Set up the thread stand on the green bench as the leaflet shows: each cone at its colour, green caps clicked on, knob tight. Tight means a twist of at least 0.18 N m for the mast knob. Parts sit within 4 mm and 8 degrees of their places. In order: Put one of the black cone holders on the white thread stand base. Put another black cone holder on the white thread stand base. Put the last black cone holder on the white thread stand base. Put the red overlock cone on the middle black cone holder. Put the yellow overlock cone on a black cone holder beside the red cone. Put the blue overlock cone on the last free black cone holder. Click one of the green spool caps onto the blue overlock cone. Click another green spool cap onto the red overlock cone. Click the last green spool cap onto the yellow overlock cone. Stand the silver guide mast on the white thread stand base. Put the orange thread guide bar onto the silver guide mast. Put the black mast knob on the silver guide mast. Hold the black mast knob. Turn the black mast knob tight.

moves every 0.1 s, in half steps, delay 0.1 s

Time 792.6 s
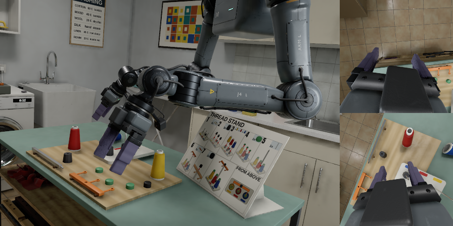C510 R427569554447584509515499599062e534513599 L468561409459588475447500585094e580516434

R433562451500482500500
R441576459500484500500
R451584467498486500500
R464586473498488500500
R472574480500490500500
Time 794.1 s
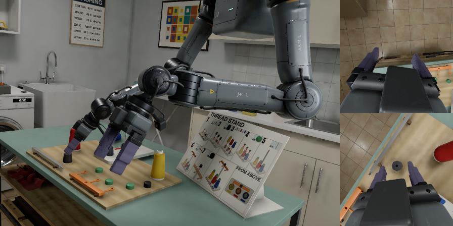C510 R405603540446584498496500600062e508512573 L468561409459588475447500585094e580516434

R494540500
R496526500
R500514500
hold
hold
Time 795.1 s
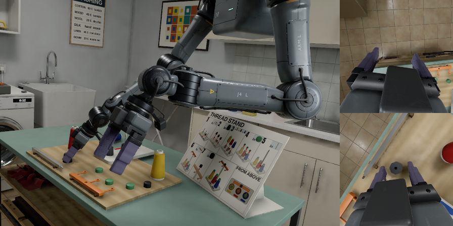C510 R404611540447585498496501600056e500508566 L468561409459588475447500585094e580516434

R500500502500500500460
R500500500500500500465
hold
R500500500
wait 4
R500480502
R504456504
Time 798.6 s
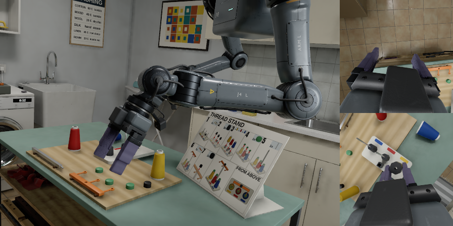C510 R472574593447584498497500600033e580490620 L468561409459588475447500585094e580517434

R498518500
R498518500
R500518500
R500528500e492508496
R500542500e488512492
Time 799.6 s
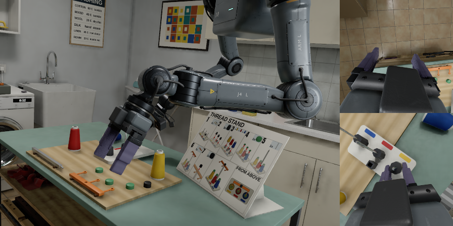C510 R472597593447585498497501600033e574498614 L468561409459588475447500585094e580516434

R500544500
R500528500
R500518500
R500508500
R500502500
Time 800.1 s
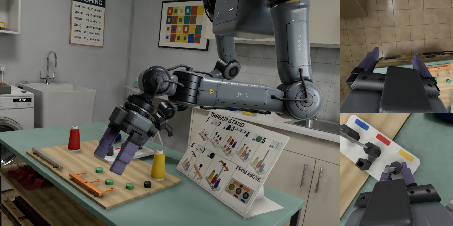C510 R472607593447584498497500600033e570503610 L468561409459588475447500585094e580516434

hold
hold
R500500500500500500521
hold
hold
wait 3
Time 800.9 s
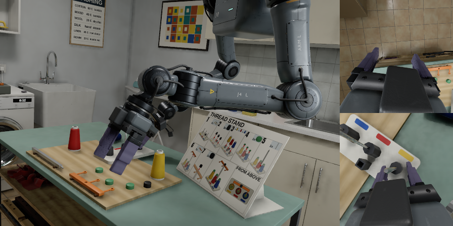C510 R472607593447584498497500600054e570503610 L468561409459588475447500585094e580516434

R504488502
R508468502
R506444500
R498424498
R484414496
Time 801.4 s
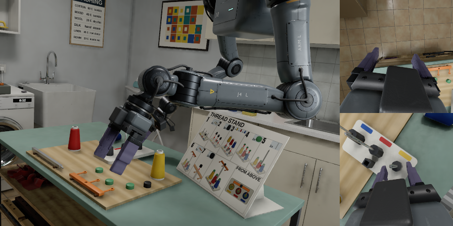C510 R473598593447585498497500600054e573500612 L468561409459588475447500585094e580516434

R470410495500500502500
R450416489
R432432485
R414454483500500502520
R404478480
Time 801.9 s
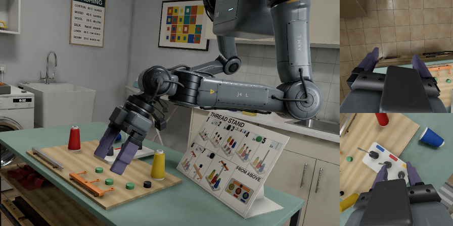C510 R460576590446584498497500600054e572497617 L468561409459588475447500585094e580516434

R402494478
R400498478
R400498480500498502500
R400500480
R400500480
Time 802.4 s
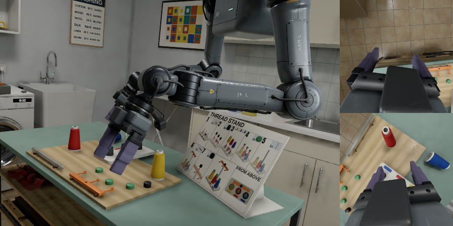C510 R429575584445583498496500600074e544509609 L468561409459588475447500585094e580516434

R400500480500500502500
R406508480
R414518481
R430520485
R452518491
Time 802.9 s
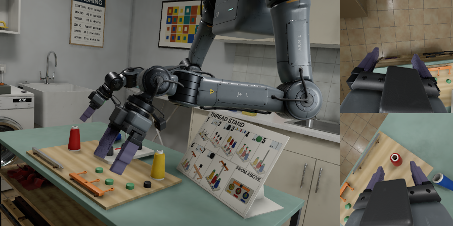C510 R406577579444583498496500600074e524511601 L468561409459588475447500585094e580516434

R476514494
R492506500
hold
hold
hold
R498520500
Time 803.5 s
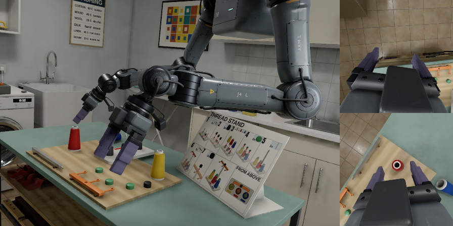C510 R401579579444583498496500600074e517510598 L468561409459588475447500585094e580516434

R494542500
R490554498
R490556500500502502500
R492548500
R496534500
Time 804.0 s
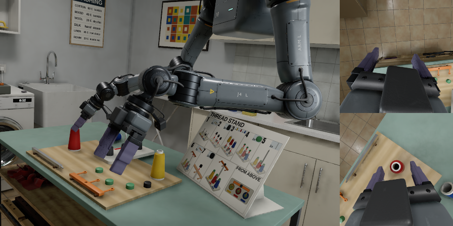C510 R399592579443582498497500600074e511510593 L468561409459588475447500585094e580516434

hold
R500504500
hold
R500500500500500500460
R500500500500500500460
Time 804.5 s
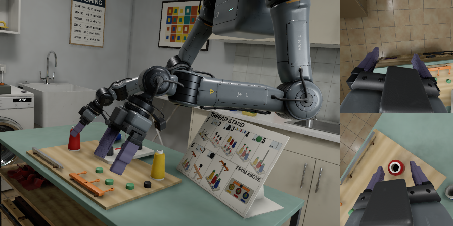C510 R399595579443582498497500600074e510510592 L468561409459588475447500585094e580516434

R500500502500500500460
hold
R500500500500500500460
R500500500500500500460
R500500500500500500460
R500500500500500500490
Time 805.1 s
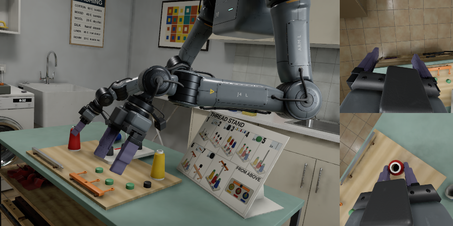C510 R399595579443582498497500600041e510510592 L468561409459588475447500585094e580516434

R500500500500500500490
R500500500500500500490
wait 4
R502476500
R508450500e522498530
R522428502500496500500e539500541
R536414499500492500500
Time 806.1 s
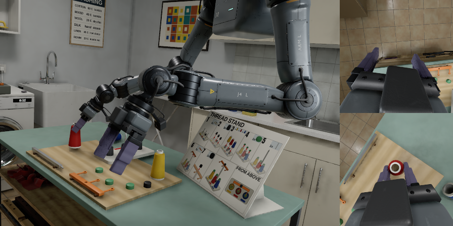C510 R400587579443582498497500600040e515510597 L468561409459588475447500585094e580516434

R548408499500490500500
R554406499500488500500
R562412499500488500500
R572424497500488500500
R586448499500486500500
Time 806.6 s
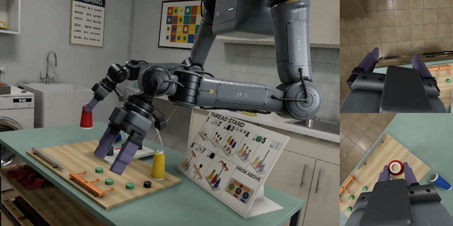C510 R413565578443582494488499599040e529510606 L468561409459588475447500585094e580516434

R600472498500486498500
R608490498500488498500
R608498498500488500500
R604500500498488500500
R594500500498492500500
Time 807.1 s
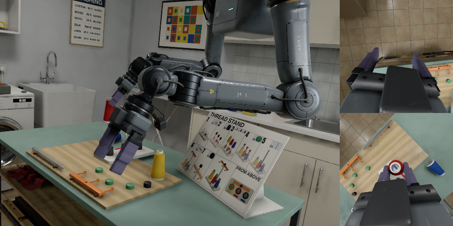C510 R440557577445583487476499597040e552506613 L468561409459588475447500585094e580516434

R570500499500494500500
R546500497
R522500500
hold
hold
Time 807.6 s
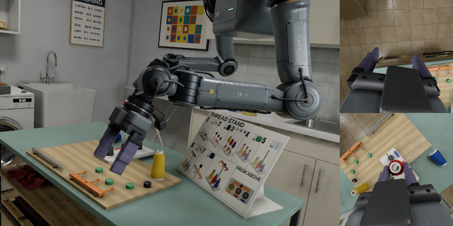C510 R457557577446582484471499596040e568499616 L469561409459588475447500585094e580516434

hold
R500520500
R500542500
R500562500
R500576500
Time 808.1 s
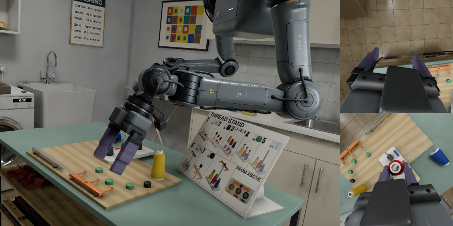C510 R457563577446583484471500596040e569500615 L468561409459588475447500585094e580516434

R500582500
R500580500
R502566500
R502546500
R500534500
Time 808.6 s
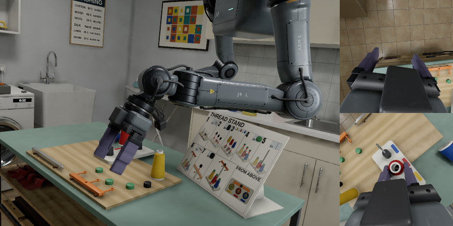C510 R457585577446582484471500596040e567505609 L468561409459588475447500585094e580516434

R500526500
R500522500
R500520502
R500512500
hold
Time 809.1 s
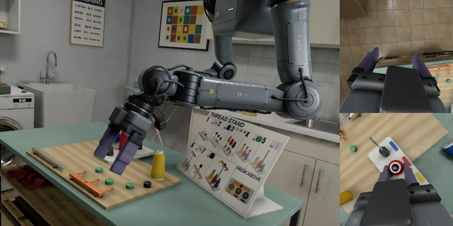C510 R457591578446582484472500596040e565506607 L468561409459588475447500585094e580516434

hold
R500500500500500500524
hold
hold
hold
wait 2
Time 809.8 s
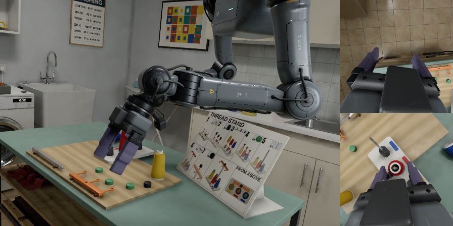C510 R457591577446582484472499596064e565506607 L468561409459588475447500585094e580516434

R500496500
R506476502
R512456500
R526444490500498500500
R538442471500496500500
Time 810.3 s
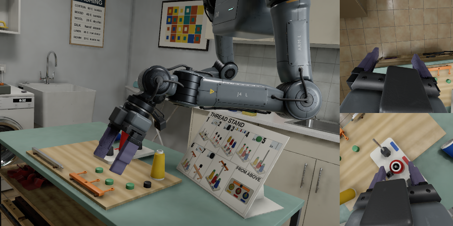C510 R458586577446582484471499596064e568505609 L468561409459588475447500585094e580516434

R551464443500492500500
R559490421500490500510
R564504409500488500500
R566504409500486500500
R565504411500484500500
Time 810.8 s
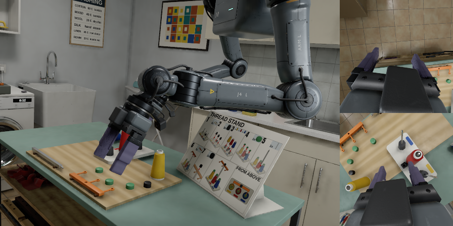C510 R475578558448583479463499593074e581500605 L468561409459588475447500585094e580516434

R565504413498486500500
R565502411498486500500
R565502413500486500500
R561504417500488500500
R555504423500492500500
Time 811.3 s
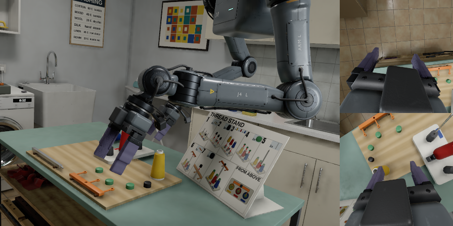C510 R490579536451583473451500587074e587500598 L468561409459588475447500585094e580516434

R543502441500494500500
R529500462500496500500
R514500484
hold
hold
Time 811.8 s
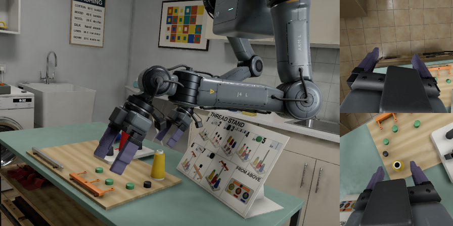C510 R501579523452583470447500585074e592499591 L468561409459588475447500585094e580516434

hold
hold
R496520498
R494542496
R492556496
R492558498
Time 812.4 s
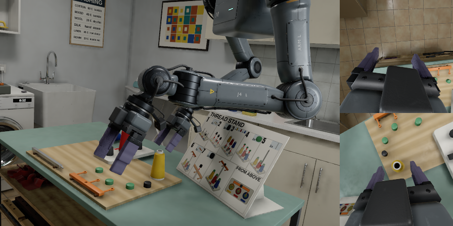C510 R499587522452582470447500585074e589502589 L468561409459588475447500585094e580516434

R494548498
R496532496
R500516498
hold
hold
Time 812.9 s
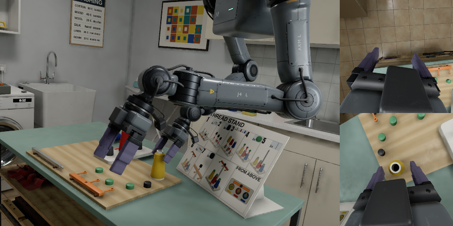C510 R498595521452582470447500585074e586505587 L468561409459588475447500585094e580516434

R500500500500500500460
R500500500500500500460
R500500500500500500460
hold
R500500500500500500460
R500500500500500500460
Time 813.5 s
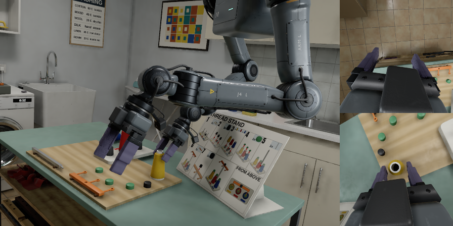C510 R498595521452582470447500585042e586505587 L468561409459588475447500585094e580516434

R500500500500500500460
hold
hold
hold
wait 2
R498478502
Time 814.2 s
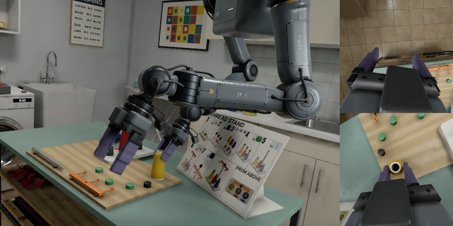C510 R498595521452582470447500585040e586505587 L468561409459588475447500585094e580516434

R496454508
R488436528500506500500
R481426548500512500500
R475424564500516500500
R471430572500518500500
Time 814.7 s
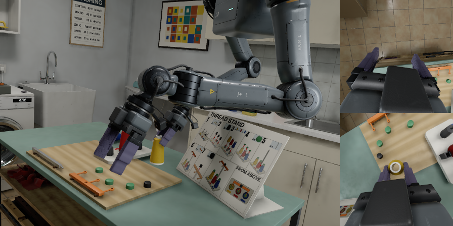C510 R495579529451583473452500588040e590501592 L468561409459588475447500585094e580516434

R469440581500520500500
R465450587500522502500
R464462593500522502500
R464472597500522500500
R462478599500524500500
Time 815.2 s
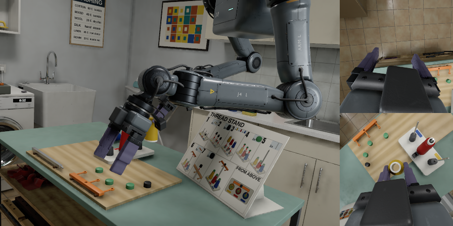C510 R487565553446583483471500596040e592494602 L468561409459588475447500585094e580516434

R462480599500524500500
R464478597500522500500
R464478599502520500500
R466480593502516500500
R469484583500512500500
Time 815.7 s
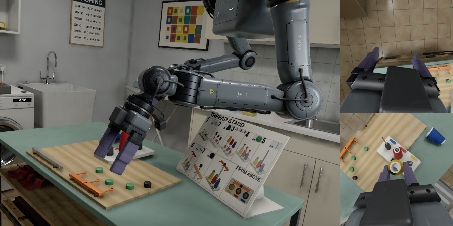C510 R477559580444583495491500600040e589489613 L468561409459588475447500585094e580516434

R477488562500510500500
R485490542500506500500
R492494520
hold
R500500500
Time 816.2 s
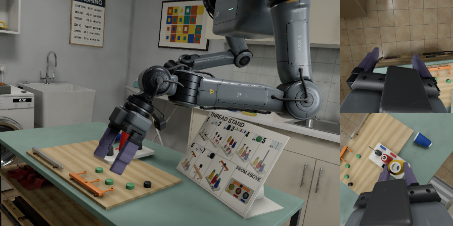C510 R472557593444583498497500600040e585487619 L468561409459588475447500585094e580516434

hold
R500504500
R500520500
R500540500
R500560500
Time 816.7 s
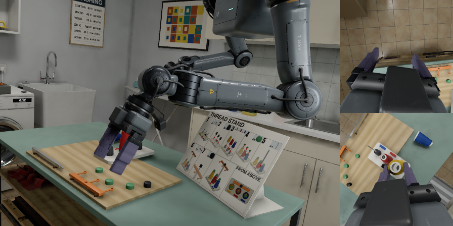C510 R472562593444583498497500600040e585488618 L468561409459588475447500585094e580516434

R500576500
R500582500
R500580500e482526482
R500564500e484520488
R500546500
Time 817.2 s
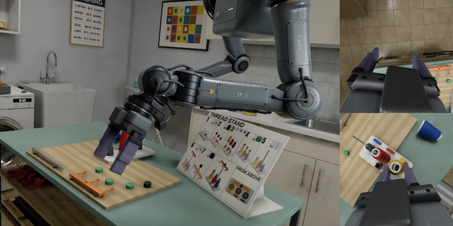C510 R472581593444583498497500600040e582494613 L468561409459588475447500585094e580516434

R502534500
R502528500
R500524500
R500520500
R500512500
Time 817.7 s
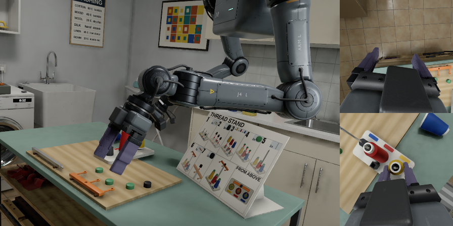C510 R472590593444583498497500600040e579498610 L468561409459588475447500585094e580516434

hold
hold
R500500500500500500524
hold
hold
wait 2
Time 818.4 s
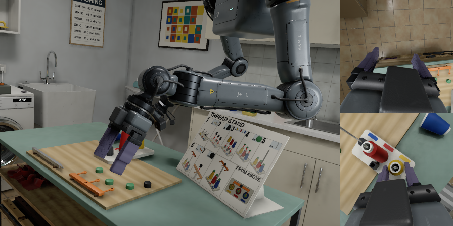C510 R472591593444583498497500600053e579499610 L468561409459588475447500585094e580516434

hold
R504488500
R508466500
R510448504500506500500
R508436510500514498500
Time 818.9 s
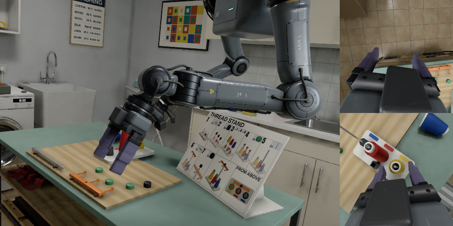C510 R473587593444583498497500600064e581497611 L468561409459588475447500585094e580516434

R498440518500522496500
R487456530500530496500
R479472534498534496500
R475484534498536496500
R475492534496536496500
